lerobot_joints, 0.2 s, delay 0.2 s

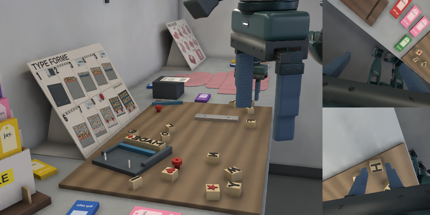R joints 110 122 -110 99 -101 90 99, 187 -628 53, 0 0 -100, -87 49 0, 40. L joints -21 125 41 118 126 -87 56, 353 270 288, 0 0 -100, 18 -98 0, 110. Torso joints 370. Base. Camera 454 699 430, 5 -95 -30, -100 -4 -3
{"right_j1.pos": 110.2, "right_j2.pos": 121.7, "right_j3.pos": -109.8, "right_j4.pos": 99.1, "right_j5.pos": -101.0, "right_j6.pos": 89.5, "right_j7.pos": 98.5, "right_grip.pos": 36, "left_j1.pos": -21.0, "left_j2.pos": 125.2, "left_j3.pos": 41.4, "left_j4.pos": 117.7, "left_j5.pos": 126.0, "left_j6.pos": -87.5, "left_j7.pos": 56.2, "left_grip.pos": 100, "t1.pos": 370.3, "forward.pos": 0.0, "left.pos": 0.0, "turn_left.pos": 0.0}

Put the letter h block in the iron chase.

{"right_j1.pos": 111.2, "right_j2.pos": 121.7, "right_j3.pos": -112.8, "right_j4.pos": 98.5, "right_j5.pos": -101.8, "right_j6.pos": 87.5, "right_j7.pos": 98.5, "right_grip.pos": 16, "left_j1.pos": -21.0, "left_j2.pos": 125.2, "left_j3.pos": 41.4, "left_j4.pos": 117.7, "left_j5.pos": 126.1, "left_j6.pos": -87.5, "left_j7.pos": 56.2, "left_grip.pos": 100, "t1.pos": 370.5, "forward.pos": -0.1, "left.pos": -0.1, "turn_left.pos": 0.0}
